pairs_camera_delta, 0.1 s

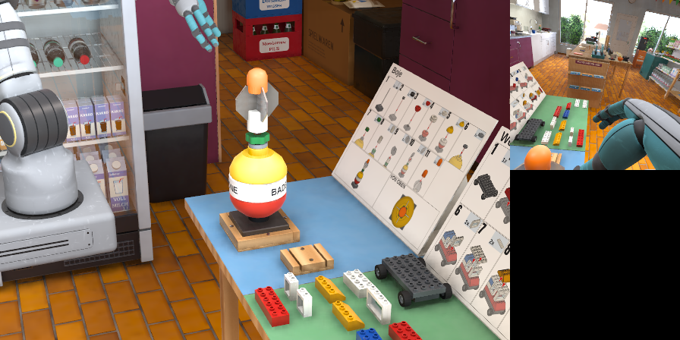R -78 -249 1557, 58 76 29, -5 39 -92, 74, tips 13 -4 105, 18 83 106, 3 83 105. Base. Camera 805, -1 -92 -40

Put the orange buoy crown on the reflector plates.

done
